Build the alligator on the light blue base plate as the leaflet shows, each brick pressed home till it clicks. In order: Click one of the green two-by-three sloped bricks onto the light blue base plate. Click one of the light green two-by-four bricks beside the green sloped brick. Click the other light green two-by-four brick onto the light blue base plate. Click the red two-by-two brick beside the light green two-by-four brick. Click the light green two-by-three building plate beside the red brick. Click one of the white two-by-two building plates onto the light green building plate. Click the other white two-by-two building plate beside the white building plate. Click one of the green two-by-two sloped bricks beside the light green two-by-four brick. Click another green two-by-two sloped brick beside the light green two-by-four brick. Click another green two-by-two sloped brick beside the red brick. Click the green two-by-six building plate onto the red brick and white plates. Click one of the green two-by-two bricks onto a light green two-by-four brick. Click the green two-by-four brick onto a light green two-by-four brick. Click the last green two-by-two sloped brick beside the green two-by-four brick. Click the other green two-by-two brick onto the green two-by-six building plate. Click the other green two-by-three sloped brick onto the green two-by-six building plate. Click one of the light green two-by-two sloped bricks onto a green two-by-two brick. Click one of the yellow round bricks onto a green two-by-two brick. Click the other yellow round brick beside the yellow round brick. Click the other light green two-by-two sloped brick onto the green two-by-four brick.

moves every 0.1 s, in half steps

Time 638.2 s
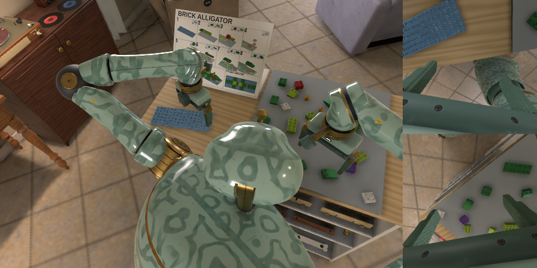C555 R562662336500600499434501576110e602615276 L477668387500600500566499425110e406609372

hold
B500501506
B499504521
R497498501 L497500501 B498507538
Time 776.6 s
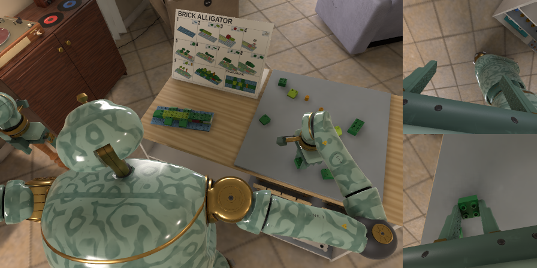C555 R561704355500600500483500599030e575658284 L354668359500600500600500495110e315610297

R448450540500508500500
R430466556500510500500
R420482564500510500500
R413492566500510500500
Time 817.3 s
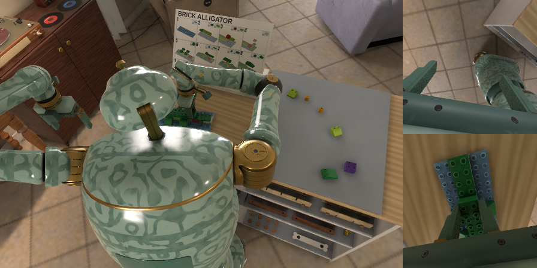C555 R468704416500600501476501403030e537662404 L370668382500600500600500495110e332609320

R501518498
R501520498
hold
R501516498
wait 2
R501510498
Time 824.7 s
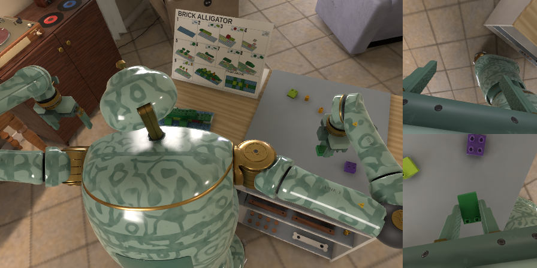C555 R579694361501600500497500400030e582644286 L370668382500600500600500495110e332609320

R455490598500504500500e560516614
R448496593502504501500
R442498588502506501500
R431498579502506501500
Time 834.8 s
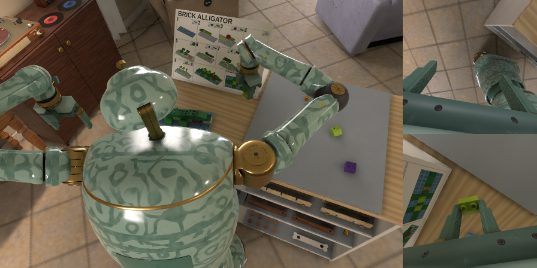C555 R521693425502600501533500406030e577649378 L370668382500600500600500495110e332610320

R393500480499528502500
R392500481499526502500
R390500483499526502500
R391500486499526502500
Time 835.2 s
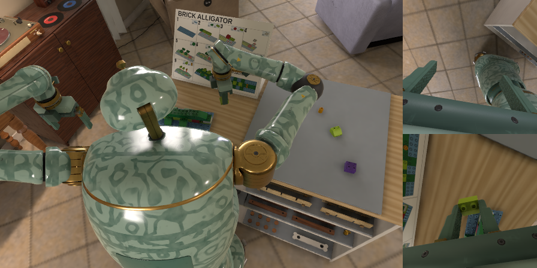C555 R498693421502600500513500401030e564652391 L370668382500600500600500495110e332609320

R391500488501526503500
R390500490501526503500
R392500491500528500500
R395502493500526500500
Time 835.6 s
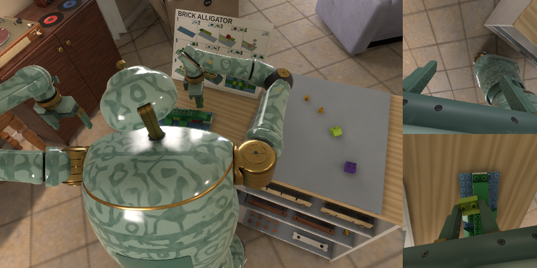C555 R474693419502600500492500400030e544654402 L370668382500600500600500495110e332609320

R402504494502524501500
R417510497501520503500
R433514498501516503500
R457520499500510500500
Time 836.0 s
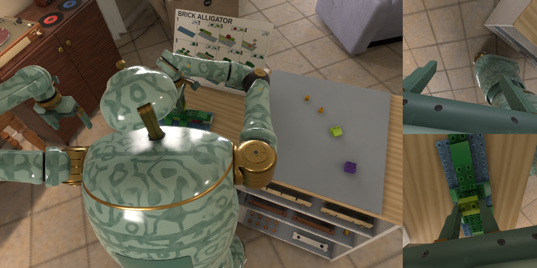C555 R458696418502600500478500402030e527656406 L370668382500600500600500495110e332609320

R478524500500506500500
R493516500
hold
hold
hold
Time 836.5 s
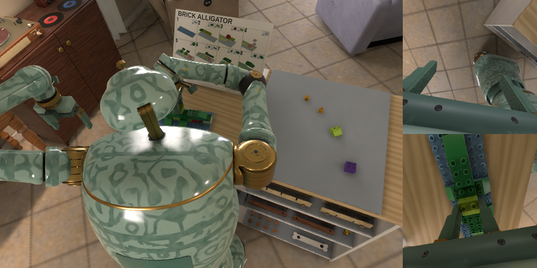C555 R456698419501600500476500403030e524659406 L370668382500600500600500495110e332610320

R501504498
R503510499
R503510499500498500500
R500506500
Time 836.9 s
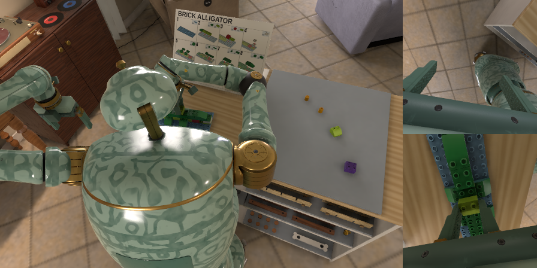C555 R456700419502600499477500403030e525660406 L370668382501600500600499495110e332610320

hold
R498500499
R500500500
R500502500
R500504500
R500506500
R500512500
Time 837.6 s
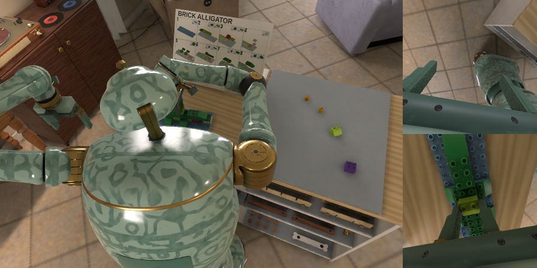C555 R456701419501600499477500403030e525660406 L370668382500600500600500495110e332610320

R500520500
hold
R500516500500500500500
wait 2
R500508500
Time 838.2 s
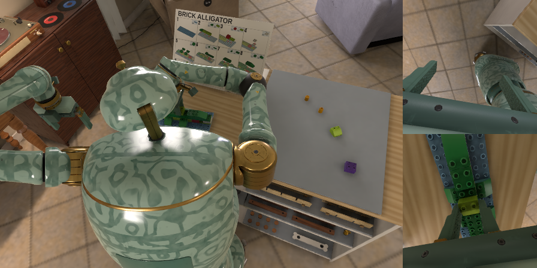C555 R456701419501600500477500403030e525660406 L370668382500600500600500495110e332610320

R500504500500500500510
R500502500
hold
hold
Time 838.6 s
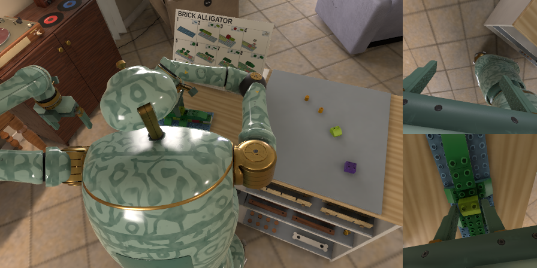C555 R456702419501600500477500403040e525661406 L370668382501600500600499495110e332610320

hold
hold
R501478498
R508456498
R538454497500498500500
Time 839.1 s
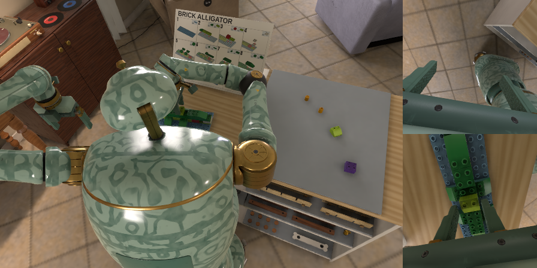C555 R457697419501600500477500403040e525657406 L370668382501600500600499495110e332610320

R571466495500494500500
R594480494500492500500
R601490494500494500500
R605496495500494500500
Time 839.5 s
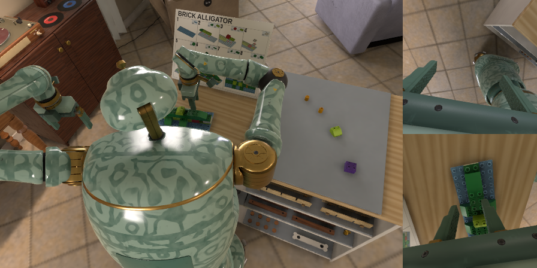C555 R475692418501600500482501402040e543654403 L370668382501600500600499495110e332610320

R607498496498492499488
R608500494498492499500
R608500494499494497500
R607500496501494498500
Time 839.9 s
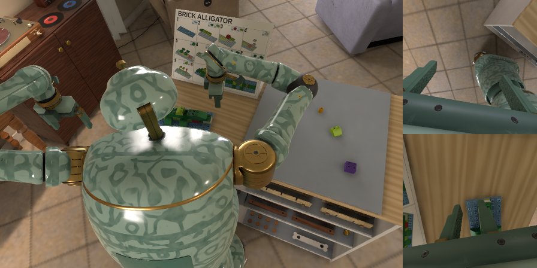C555 R498692417501600500487500401028e563654392 L370668382501600500600499495110e332610320

R607500496500492500500
R607500493498492499500
R607498493499492497500
R608498494501492498500
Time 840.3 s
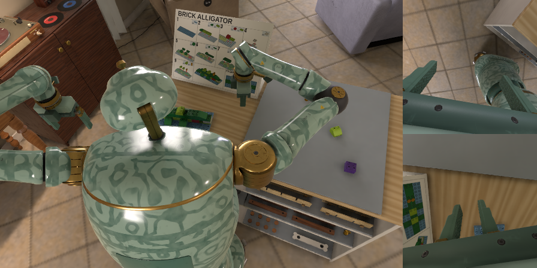C555 R522692416500600500493500400028e579652376 L370668382501600500600499495110e332610320

R605500495500494500500
R607500496498494499500
R605500495499494497500
R605498495501492498500
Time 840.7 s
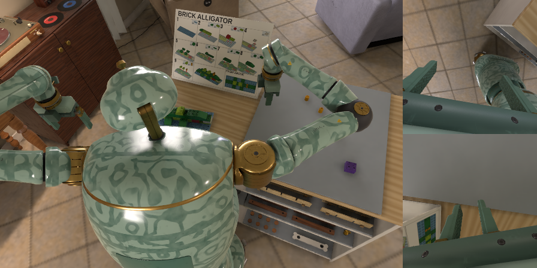C555 R545692415500600500498500400028e589651360 L370668382501600500600499495110e332610320

R605498495501492498500
R605500495501494498500
R607500496498494499500
R607500496498494499500
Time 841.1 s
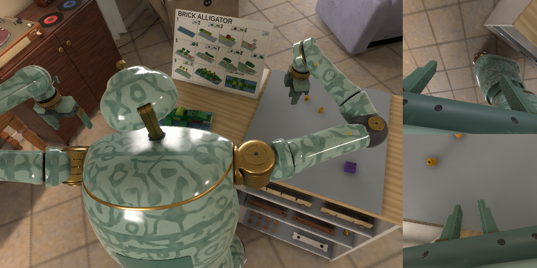C555 R568692414500600500503500400028e593650348 L370668382501600500600499495110e332610320

R605504495501494498500
R598512495501494498500
R590522496501494498500
R567534498501494498500
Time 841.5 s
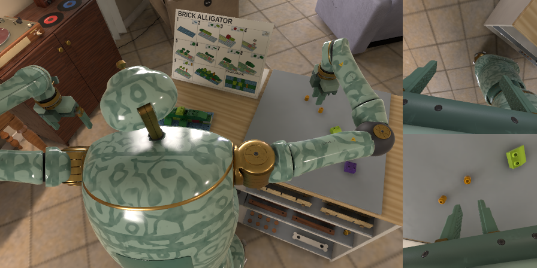C555 R589695413499600500508500400028e594651342 L370668382501600500600499495110e332610320

R544542499
R524540500499498497500
R508532498
R501518498
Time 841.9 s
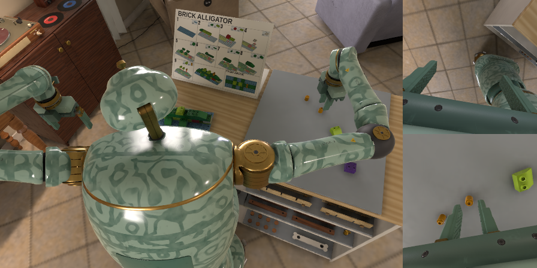C555 R596703413500600500510500401028e594652341 L370668382501600500600499495110e332610320

R500504500
hold
hold
R497516501
R495532504
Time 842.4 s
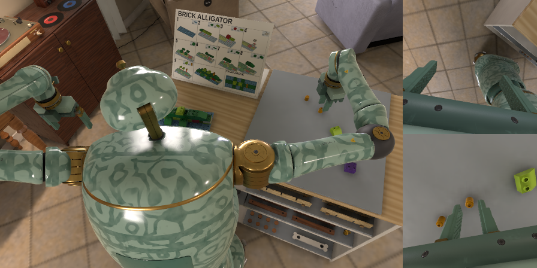C555 R596705413501600500510500401028e594653341 L370668382500600500600500495110e332610320

R496532502
R500520500
hold
hold
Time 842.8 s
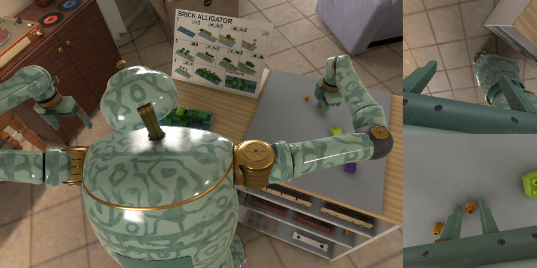C555 R595710413500600500510500401028e594654341 L370668382500600500600500495110e332610320

R498500499
R498500499500500500472
hold
hold
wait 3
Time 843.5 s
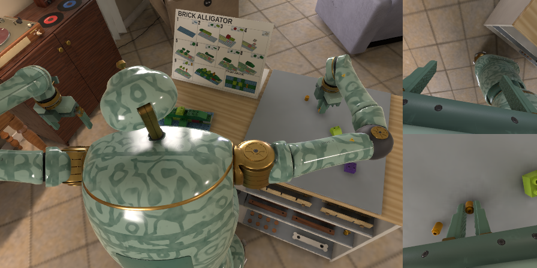C555 R595710413500600500510500401014e594654341 L370668382500600500600500495110e332610320

R500478500
R496454499502496501500
R482432498500488500500
R465422498500480500500
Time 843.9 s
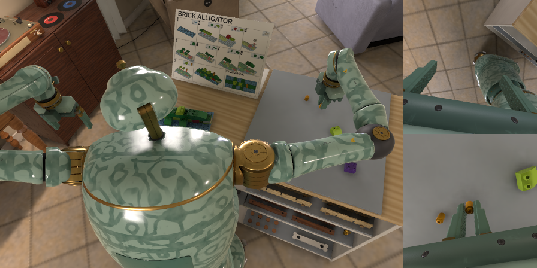C555 R593702413500600500514500401014e594652341 L370668382500600500600500495110e332610320

R438432501500476500500
R416448503498474499500
R401470502498472499500
R394486502499470502500e493490532
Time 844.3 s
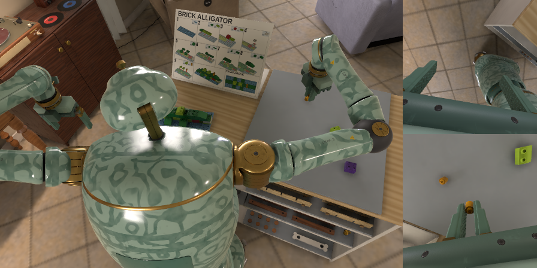C555 R577690414501600501533500406014e593650345 L370668382500600500600500495110e332610320

R394496502499470502500
R391498503499472502500
R391500503499472502500
R391500503499472502500
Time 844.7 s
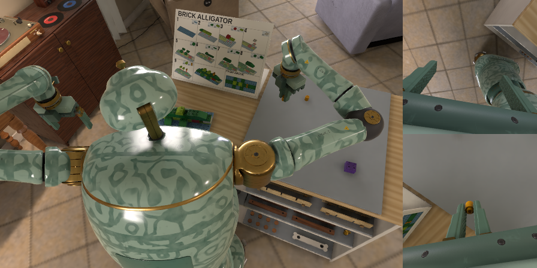C555 R554690415501600500552500415014e591649355 L370668382500600500600500495110e332609320

R391500503500470500500
R391500503500470500500
R391500503499472502500
R392500501501472503500
